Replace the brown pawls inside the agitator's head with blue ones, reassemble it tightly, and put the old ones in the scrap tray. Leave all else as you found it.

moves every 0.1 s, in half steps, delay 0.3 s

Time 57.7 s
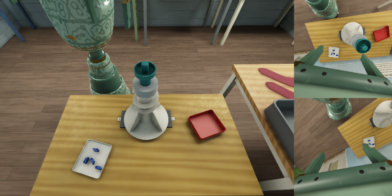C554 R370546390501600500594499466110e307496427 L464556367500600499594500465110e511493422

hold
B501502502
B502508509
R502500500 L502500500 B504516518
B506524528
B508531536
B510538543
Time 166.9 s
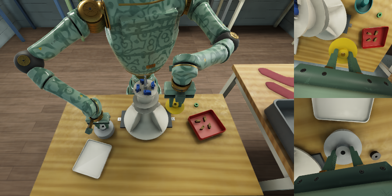C554 R432687335500600500400500497038e379589360 L523622336500600499600500501028e576578382

L436414519
L421432525
L413450528498500500500
L415466528
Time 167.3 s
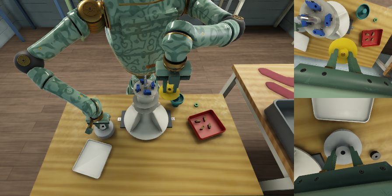C554 R432687335500600500400500497038e379589360 L511599339500600500600500501028e568561379

L438494521
L467518511e479516495
L488518504e493522495
hold
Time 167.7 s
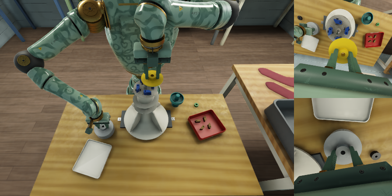C554 R432687335500600500400500497038e379589360 L494592345501600500600499501028e556553378

hold
hold
hold
hold
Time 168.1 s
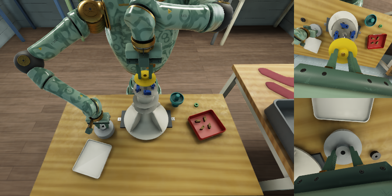C554 R432687335500600500400500497038e379589360 L492594345500600500600500501028e555555378

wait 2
L499504520
L497508539
L498512541
L498516533
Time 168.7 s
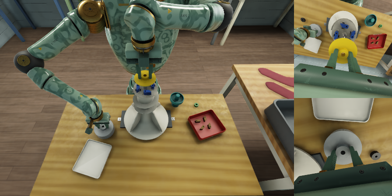C554 R432687335500600500400500497038e379589360 L492595348500600499600500501028e555555378

L499524520
L501532508
L500540502
L500546500e501544496
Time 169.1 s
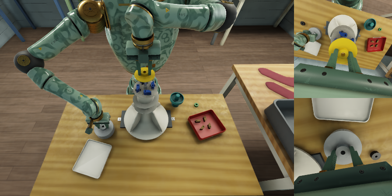C554 R432687335500600500400500497038e379589360 L492599354500600500600500501028e558557378

L500550500
L498550500
L498538500
L498524500
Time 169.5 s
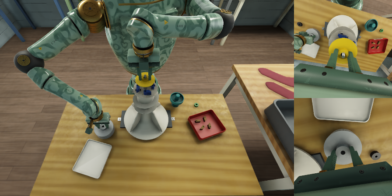C554 R432687335500600500400500497038e379589360 L492610354500600500600500501028e559565377

L498512500
hold
hold
L498504500500500500518
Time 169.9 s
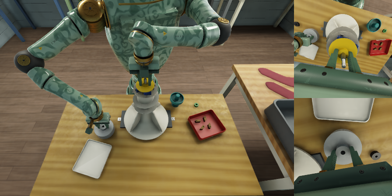C554 R432687335500600500400500497038e379589360 L492614354500600500600500501028e559569377

hold
hold
hold
R500490500 L500490500
R500470500 L500468500
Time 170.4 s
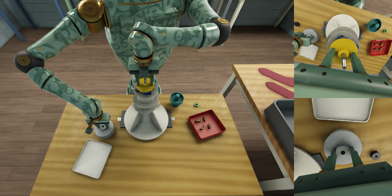C554 R432687335500600500400500497038e379589360 L492614354500600500600500501046e559569377

R500442500 L500442500
R500418502 L500420502e497442505
R504402501 L519420507500500500510e513446508
R511396505 L555442515e551460515
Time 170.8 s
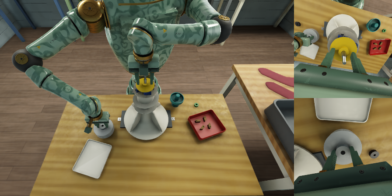C554 R432680335500600500400500497038e377586361 L492608353500600500600500501046e559564377

R523396509 L584472523e580480521
R534400515 L601500529e597506527
R543402520 L599530529502500500500
R547404522 L588558524
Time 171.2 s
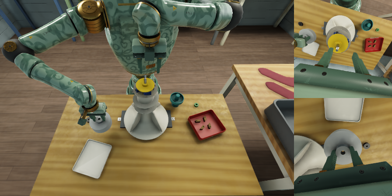C554 R434659336500600500400500497038e373578364 L502595356500600499600500501056e569555380

R547404522 L576578522
R549404521 L567588521502500500500e565582533
R550406523 L563590520e556588537
R550406523 L561590520e550584544
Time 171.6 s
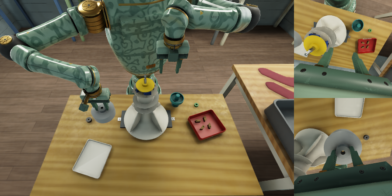C554 R444638340500600500400500497038e375575361 L521606361500600499600500501056e587564387

R549404521 L561590520e547580550
R550404523 L561590520e542578557
R550404523 L561590520e537576564
R549404521 L561590518e532574568
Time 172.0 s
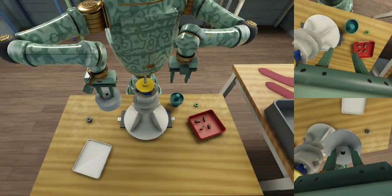C554 R454617345500600500400500497038e382570353 L535626365500600500600500501056e599583396

R552408523500502500500 L559590518500502500500e526570571
R558412526 L559590518e522562574
R567424533 L561590518500500500500e518554574
R580442539 L561590520e514548573
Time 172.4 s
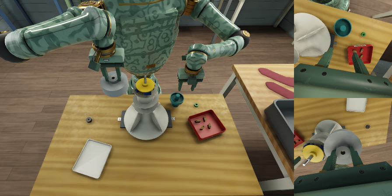C554 R464597350499600500400499497038e395561344 L548646369500600500600500501056e606599411

R587466543 L561588520e510540569
R589490542 L561588518
R576506536 L559586518500500500500
R554514527 L557584516
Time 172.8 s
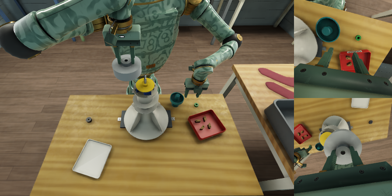C554 R480584358499600500400499498038e416552337 L562666373500600500600500501056e609610427

R532512516 L546572514
L534552510
R500500502 L521530505
L508510503
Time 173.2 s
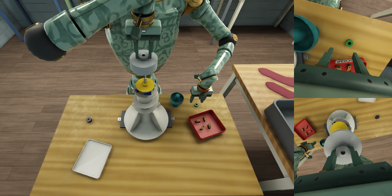C554 R493586364499600500400499498038e431552334 L574684376500600501600500501056e609615437

hold
hold
hold
hold
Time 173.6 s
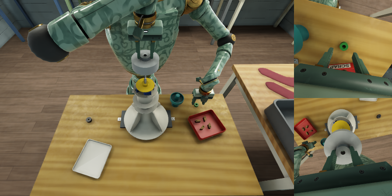C554 R493586364500600500400500498038e431553334 L577688377500600500600500501056e609616439

hold
L498498500
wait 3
R500502482 L501510506
R499504462 L501522510
R500506454 L502530512
R500510458 L501532510
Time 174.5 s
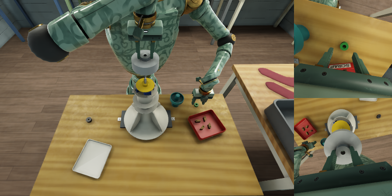C554 R493587363500600500400500497038e430553334 L577688377500600500600500501056e609616439

R500520474 L501528508
R499528490 L500520502
R498538500 L498512500
R500546502 L498504500500500500460
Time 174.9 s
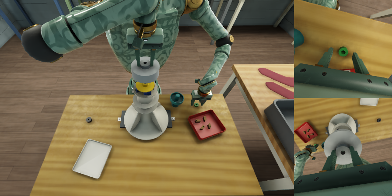C554 R493589354500600501400500498038e426554334 L577695379500600500600500501056e608618440

R498550502 L500500500500500500460
R498550500 L500498500500500500460
R498548500 L500498500500500500490
R500544500 L500500500500500500490
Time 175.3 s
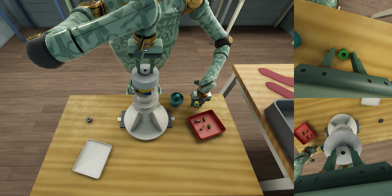C554 R493599354500600500400500498038e426560333 L577697379500600500600500501026e607619440

R500536502 L500500502500500500490
R500524502
R498512502
hold
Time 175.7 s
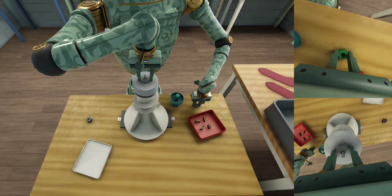C554 R493609354500600500400500498038e425566333 L577697379500600500600500501026e607619440

hold
R498506500500500500517
hold
R500502500
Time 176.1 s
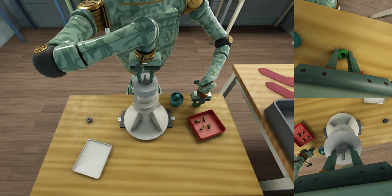C554 R493610354500600500400500498041e425567333 L577697379500600500600500501026e607619440

hold
R500496502 L500496500
R500478502 L500476500
R500456500 L498454498
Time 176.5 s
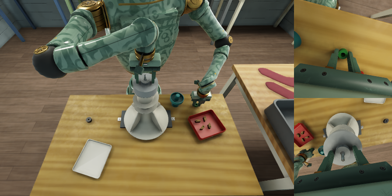C554 R493610354500600500400500498055e425567333 L577697379500600500600500501026e607619440

R500432500 L489428495
R498420500500498500500 L479410493
R490420501500486500500 L460404485500500500500
R476432499500474500505 L443408480
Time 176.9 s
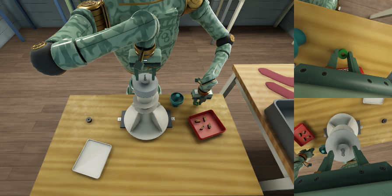C554 R493599354500600500400500497055e425562333 L575685378500600500600500501026e610615440

R445456497502468500500 L434410477
R419478495502466500500 L434410477
R406486495500464500500 L434410477
R407488497500462500500 L434410477
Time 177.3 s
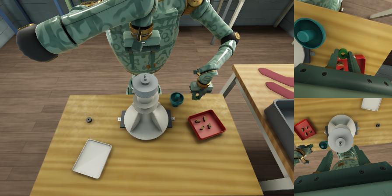C554 R487588354500600500402500481060e419552336 L565667375500600499600500501026e611610431

R407488497500462502500 L434410479500500500500
R406488495500464502500 L436410478
R411492496502464500500 L436410476e469438421
R415500496502462500500 L436410476e464434426
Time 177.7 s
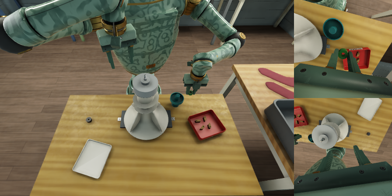C554 R465585352500600500412500452060e398551344 L549645369500600500600500501026e607601414

R419508497500462502500 L436412478e458428431
R425516496500464502500 L436410478500498500500e453422438
R431526497500464500500 L434410477e450422444
R437534499500462500500 L434412477e445422451
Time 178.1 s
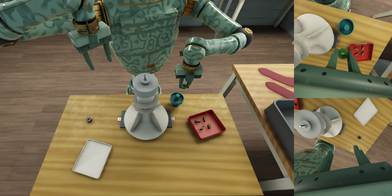C554 R446585351500600500429500429060e380554357 L535626365500600500600500501026e600586398

R443544498500462500500 L432416477e440426458
R449554497500462500500 L428420476e432430463
R458564500500462500500 L419432471498500500500e420440465
R462570499500464500500 L411444470e409452466
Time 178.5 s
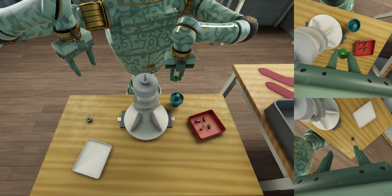C554 R435592351500600500448501414060e369562369 L522609360500600501600500501026e588569387

R465578499498464500500 L407462468e407468472
R470584500498462500500 L409476468e408482478
R472586502500462500500 L426488476
R472588500500464500500 L449496483
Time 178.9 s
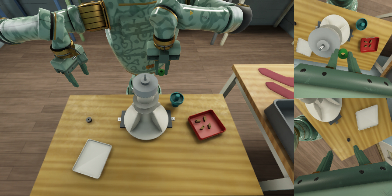C554 R426608350500600500474500403060e363570381 L504597354501600501600499501026e569557380

R472588500500464500500 L477500491
R474586500500464500500
R474586500498464500500
R472586500498462498500e494506517 L502500500
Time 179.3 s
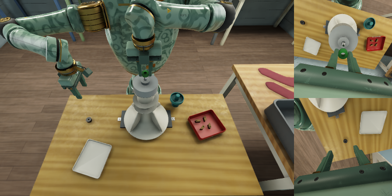C554 R419630350500600501506501400060e360573390 L492595350500600500600500501026e556556378

R470586500500462498500e497506508 L500500500
R470586500500464500500e500504500 Le498500500
R472586500498464500500e503500490
R472586500498462500500e505496477
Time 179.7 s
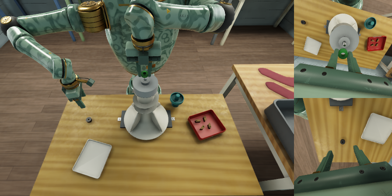C554 R414647349500600501530500405060e359573393 L492596350500600500600500501026e557556378

R472588500500462500500e510498466
R472586500500464500500e511500460
R474582500500466500500e516504455
R476578501500470500500
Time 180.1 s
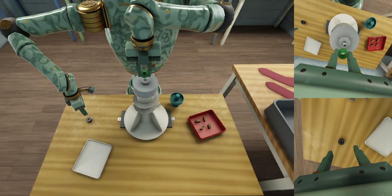C554 R408666349500600500556500417060e360573388 L492596350500600500600500501026e556556378

R486562500498480500500
R494544501
R498522500500498500500
hold
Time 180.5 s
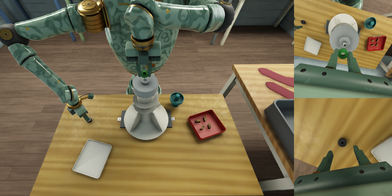C554 R403683349500600500572500431060e364575378 L492596350500600500600500501026e556556378

hold
hold
hold
R502512502500504500500 L500504516
R505526505500506500500e510514486 L502512528
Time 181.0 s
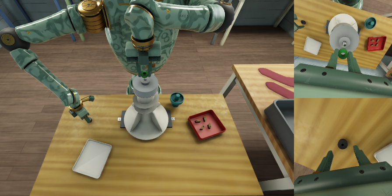C554 R403686349500600500573500431060e365576376 L492596350500600500600500501026e556556378

R507536507498506500500 L501520524
R505538507498506500500 L500526512
R502532502 L501532504
R500524502 L500534502
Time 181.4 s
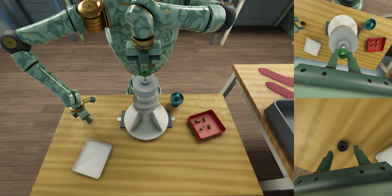C554 R404691350500600500570500429060e367579373 L492598354500600500600500501026e558557378

R502512502 L500530502e504532497
R500504500 L500522502
L500512502
hold
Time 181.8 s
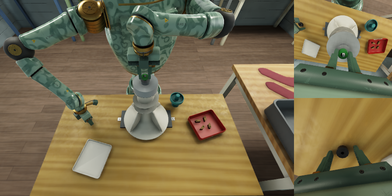C554 R404697350500600500569500428060e369582370 L492605354500600500600500501026e559563377

R500498502500500500460
R500500502500500500460
R500500500500500500460
R500500500500500500468
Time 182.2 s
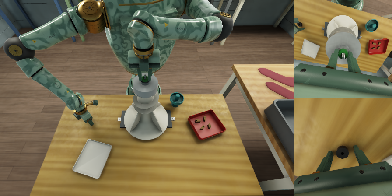C554 R404697350500600500569500428054e370582370 L492606354500600500600500501026e559564377

hold
hold
L500502502500500500518
hold
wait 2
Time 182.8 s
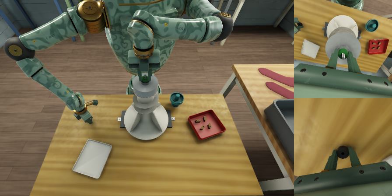C554 R404697350500600500569500428031e370582370 L492606354500600500600500501026e559564377

R500490502500496500500 L500488500
R500472502500490500500 L500470500
R504446499500484500500 L509454505
R512422498502476500500 L524446513
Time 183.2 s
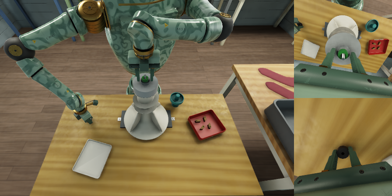C554 R404697350500600500569500428031e369581370 L492607354500600500600500501044e559564377

R528408498502470500500 L546462524
R548406495502468500500 L572494537e573496518
R559410492500466500500 L585520543500500500512e588522522
R565410491500464500500 L587534545e591534528
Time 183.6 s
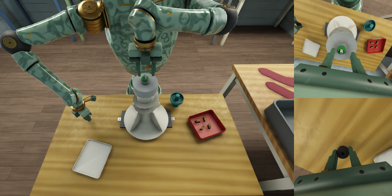C554 R407681349500600500581500441031e364575378 L497597357500600500600500501044e565556379

R565408491502466500500 L581546543502500500500e581538531
R563408491502466500500 L574558540e575552534
R564410493502466500500 L563572534
R565410491502466500500 L550584527
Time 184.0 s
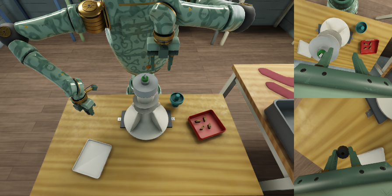C554 R420661348500600500593500464031e364573379 L515603366499600499600501501056e584562385

R565408491502466500500 L542590525e539578533
R565408491500466498500 L537592521e531586536
R565408491500464498500 L535594521e526584541
R565408491502464500500 L535594521e525582547
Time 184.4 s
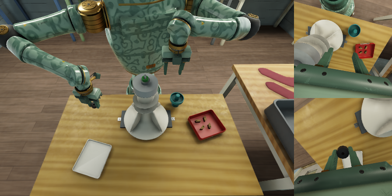C554 R432644346500600500599500486031e367572372 L526618371499600500600501501056e595577392

R565408491502466500500 L535594519500502500500e522580556
R565410491500466500500 L535594519e518578560
R568412495500464500500 L533590520e515572563
R574416498500464500500e571450442 L529586518e510564561
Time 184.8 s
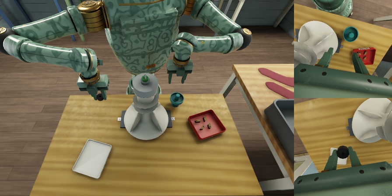C554 R445624345500600500599500512031e376568359 L534639375500600500600500501056e601596403

R583424501500464500500 L522572513e503548550
R588438506500462500500 L511554509e498534533
R592452511502462498500 L505532503e496520517
R597464515502462498500 L500512500
